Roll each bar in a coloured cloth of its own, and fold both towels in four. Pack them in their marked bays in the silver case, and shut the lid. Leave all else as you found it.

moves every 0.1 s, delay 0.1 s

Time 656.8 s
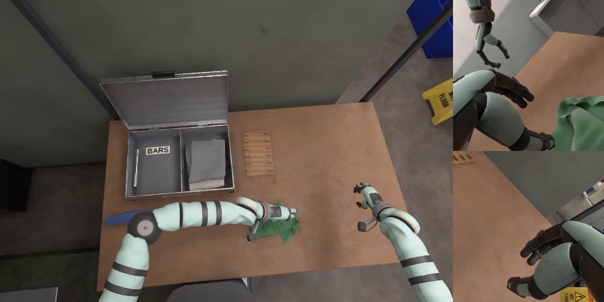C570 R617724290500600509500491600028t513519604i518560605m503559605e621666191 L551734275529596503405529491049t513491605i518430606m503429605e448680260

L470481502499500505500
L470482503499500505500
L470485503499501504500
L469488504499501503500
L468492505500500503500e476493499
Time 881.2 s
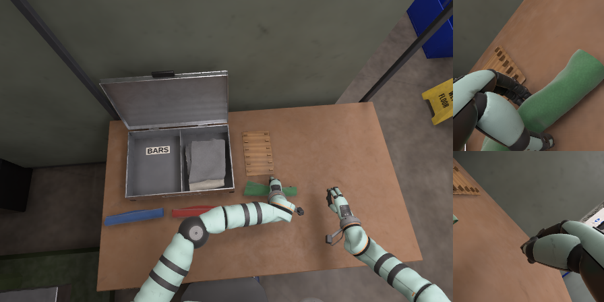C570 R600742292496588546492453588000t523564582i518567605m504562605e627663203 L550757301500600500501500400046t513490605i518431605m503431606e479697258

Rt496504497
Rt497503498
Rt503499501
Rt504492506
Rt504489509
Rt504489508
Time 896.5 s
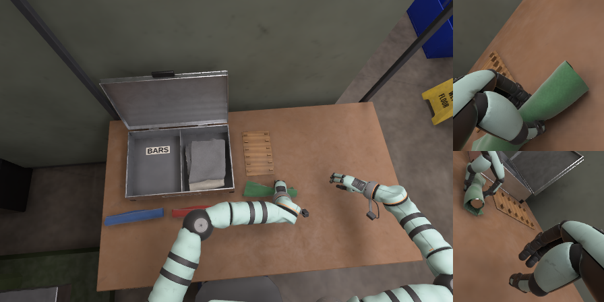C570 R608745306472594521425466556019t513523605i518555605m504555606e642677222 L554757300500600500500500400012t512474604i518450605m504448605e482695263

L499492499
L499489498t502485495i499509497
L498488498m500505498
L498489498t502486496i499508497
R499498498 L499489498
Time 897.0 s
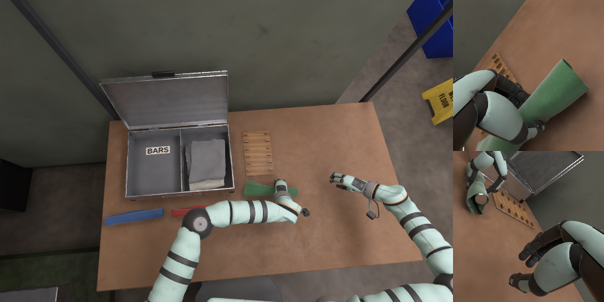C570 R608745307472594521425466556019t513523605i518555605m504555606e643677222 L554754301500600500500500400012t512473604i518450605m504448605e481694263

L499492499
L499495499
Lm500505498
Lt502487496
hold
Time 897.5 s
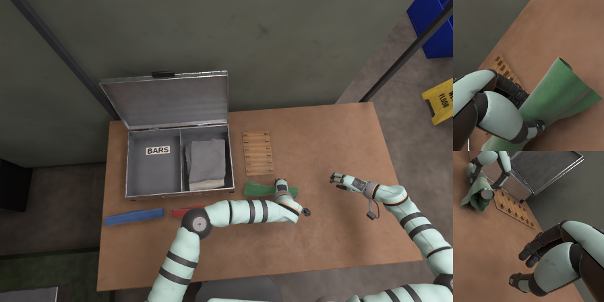C570 R608745307472594520425466556019t513523605i518555605m504555606e643677222 L554752301500600500500500400012t512473604i517449605m504447606e481692263

hold
hold
Li500508498
Lt501488497
hold
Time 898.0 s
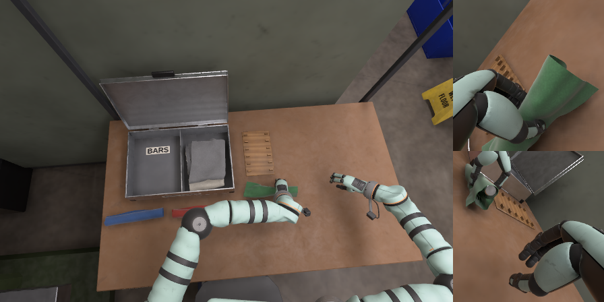C570 R608745307472594520425466556019t513523605i518555605m504555606e643677222 L554752301500600500500500400012t513473604i517449605m504447606e481692263

hold
Lt501489497i500507498m500505498
Lt501491497i500506498m500504498
Lt500492498i500505499
Lt500493498
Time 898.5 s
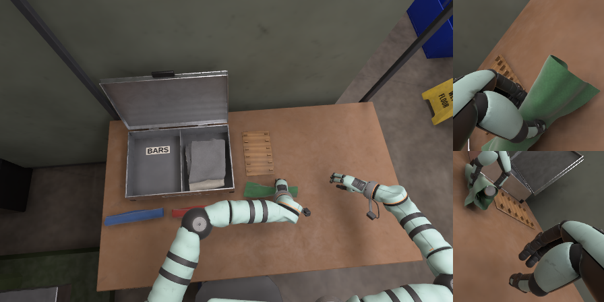C570 R608745307472594520425466556019t513523605i518555605m504555606e643677222 L554752301500600500500500400013t513473604i518449605m504447606e481692263

hold
Li500505498m500504498
Lt500493498i500504498
Lt500494499
Lt500492498i499505499
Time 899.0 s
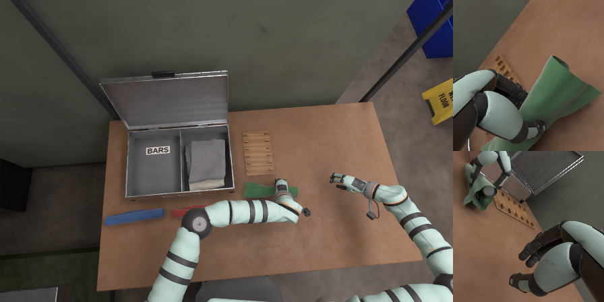C570 R608745307472594520425466556019t513523605i518555605m504555606e643677222 L554752301500600500500500400013t513474604i518449605m503447606e481692263

Lt501489497i499507498m500505498
Lt501488497
Lt501489497
Lt501490497i500506498
Lt501493498i500504499m500504498
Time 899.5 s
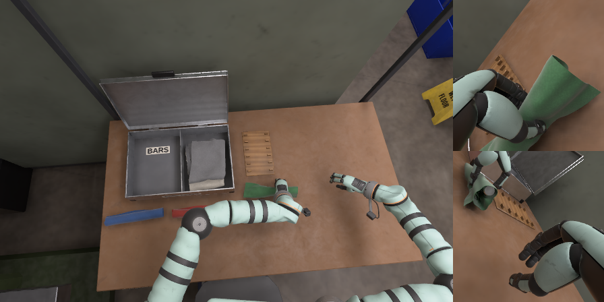C570 R608745307472594520425466556019t513523605i518555605m504555606e643677222 L554752301500600500500500400013t513473604i518449605m503447606e481692263

L499497498
L499497497t501492498i500505499
L499498495
L499499493t501491498
L499501491t501492498
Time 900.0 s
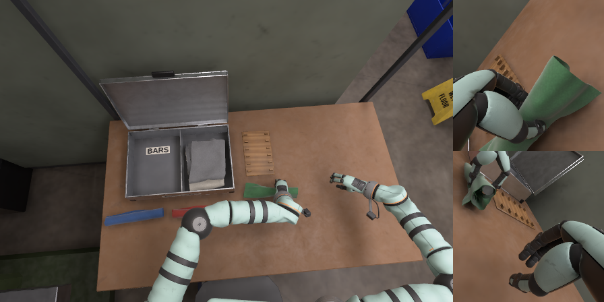C570 R608745307472594520425466556019t513523605i518555605m504555606e643677222 L554752300500600500500500400013t513474604i518449606m503446606e481692263

L498503491
L498505492t501493498i499505498
L499504493i499504499m500504499
L499503495
L499501497t501492498i500505498
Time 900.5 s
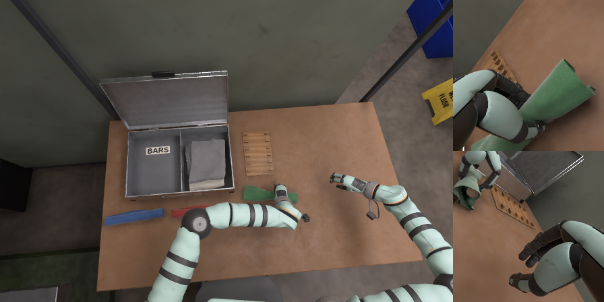C570 R608745307472594520425466556019t513523605i518555605m504555606e643677222 L554755296500600500500500400013t512474605i518449605m503447606e481693263

hold
hold
hold
Lt501491498i499506499
Li499506498m500504498
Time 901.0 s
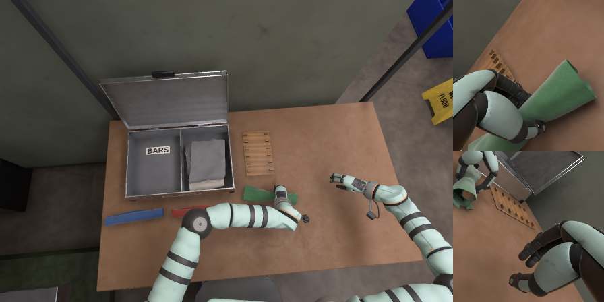C570 R608745307472594520425466556019t513523605i518555605m504555606e643677222 L554757296500600500500500400013t513473604i518449605m503447606e481694263

L499499499
Lt501498499i500500499m500498499
Lt500509500i500489500m500490500
Lt500516500i500484500m501485500
L499497499t500517500i500484500m501486500
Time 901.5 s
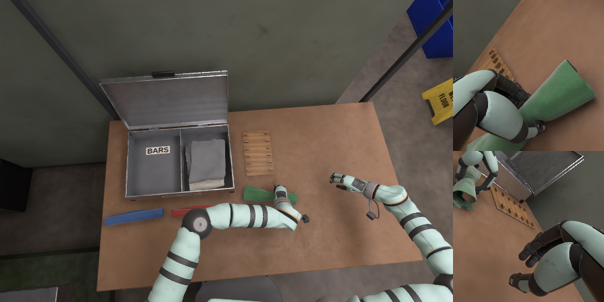C570 R608745306472594520425466556019t513523605i518555605m504555606e643677222 L554757296500600500500500400017t513475604i518446605m503444605e481694263

Li500490500
Lt500505500i500496500m500497500
Lt500501500
Li500501500
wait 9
L498498499
L498497499500501500500
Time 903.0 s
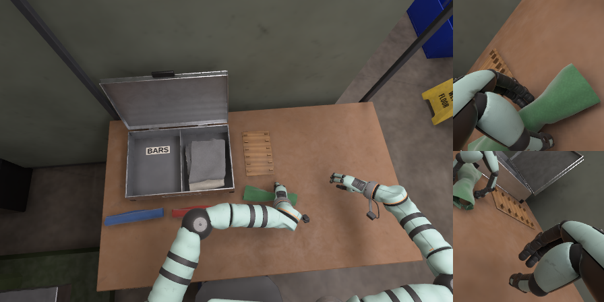C570 R608745306472594520425466556019t513523605i518555605m504555606e643677222 L554757296500600500500500400046t513490604i517431605m504431605e481694263

L496496499500502500500
L494495499500502500500
L492496498500503500500
L491498498500503500500
L492500498500502500500
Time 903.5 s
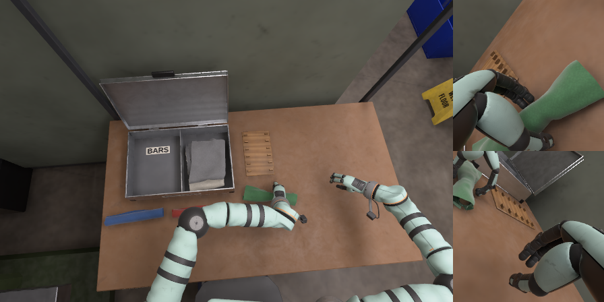C570 R608745306472594520425466556019t513523605i518555605m504555606e643677222 L552755296500600500496500400046t513490604i517431605m504431605e478693264

L494502498500502500500
L496503499
L498503499
hold
L499501498
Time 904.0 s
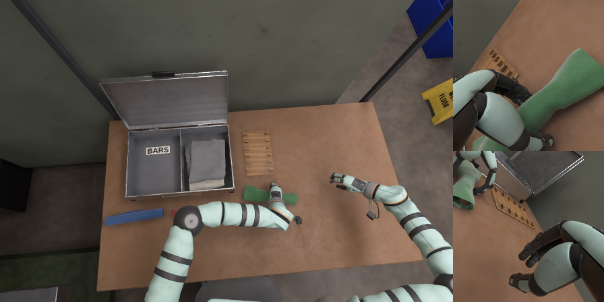C570 R608745306472594520425466556019t513523605i518555605m504555606e643677222 L549757296500600500493500400046t513490604i517431605m504431605e475694265

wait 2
L499501499t500495500i500506500m500506500
Lt500489500i500511500m500511500
Lt500488500i500512500m500512500
Lt501487498i500508499m500503499
Lt502474493i500515496m500506498
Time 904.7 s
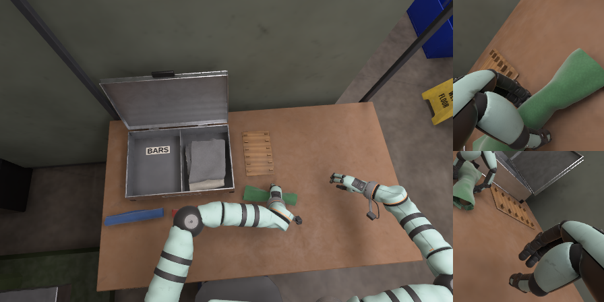C570 R608745306472594521425466556019t513523605i518555605m504555606e642677222 L549757295500600500493500400031t512484605i517440606m504441605e475694265

Lt504466486i499521492m500510496
Lt503472488
Lt503474489m500510497
Lt502483493i500515495
Lt501489496i501511497m500505499
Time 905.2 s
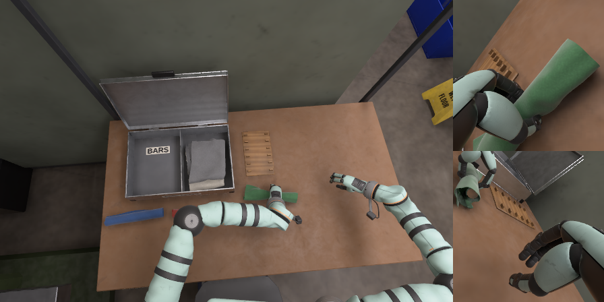C570 R608745307472594520425466556019t513523605i518555605m504555606e643677222 L550758296500600500493500400006t514466601i516448603m503447603e475694265

Lt501494498i501507499m500503500
Lt500497500i501505500m500502501
Lt500499501i501503501m500501501
Lt500501501i500502501
Lt500505502i500498501m500499501
